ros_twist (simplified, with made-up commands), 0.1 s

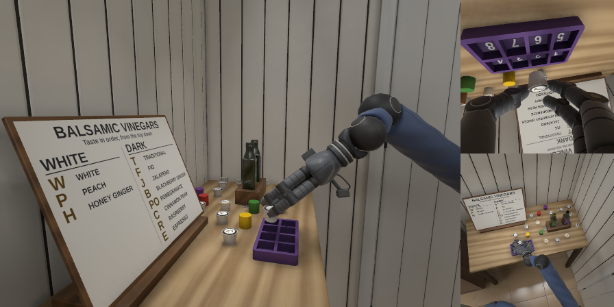R 690 -62 930, 59 49 -64, -46 86 22, 28, tips 0 -26 176, 15 28 178, -15 21 177. Base. Camera 336 425 1145, 71 -69 -15, -70 -72 0

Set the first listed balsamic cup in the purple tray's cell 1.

twist: {linear: {x: -0.065, y: 0.146, z: -0.025}, angular: {x: -0.06, y: -0.03, z: 0.15}}
gripper: {position: 0.013}
thumb: {thumb_x: 0.000, thumb_y: 0.000, thumb_z: 0.000}
index: {index_x: 0.000, index_y: 0.000, index_z: 0.000}
middle: {middle_x: 0.000, middle_y: 0.000, middle_z: 0.000}
cmd_vel: {linear: {x: 0.000, y: 0.000}, angular: {z: 0.00}}
